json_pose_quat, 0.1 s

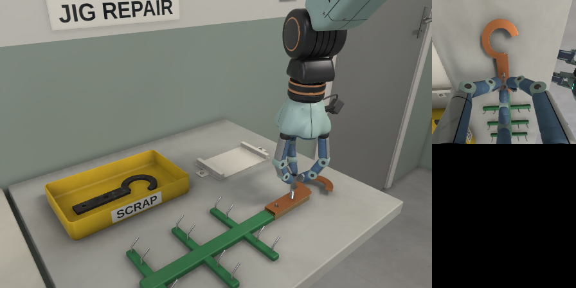R 416 -99 890, 0 0 -100, -90 44 0, 13, tips 0 -15 145, 12 7 145, -14 7 146. Base. Camera 26 314 1225, 76 -47 -45, -52 -85 0
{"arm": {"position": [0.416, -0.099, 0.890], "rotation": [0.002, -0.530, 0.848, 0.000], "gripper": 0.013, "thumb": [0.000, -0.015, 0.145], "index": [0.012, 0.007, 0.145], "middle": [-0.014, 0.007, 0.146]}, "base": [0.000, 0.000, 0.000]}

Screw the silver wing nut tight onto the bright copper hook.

{"arm": {"position": [0.416, -0.099, 0.884], "rotation": [0.002, -0.534, 0.846, 0.000], "gripper": 0.000, "thumb": [0.000, -0.009, 0.143], "index": [0.003, 0.004, 0.141], "middle": [-0.003, 0.002, 0.141]}}
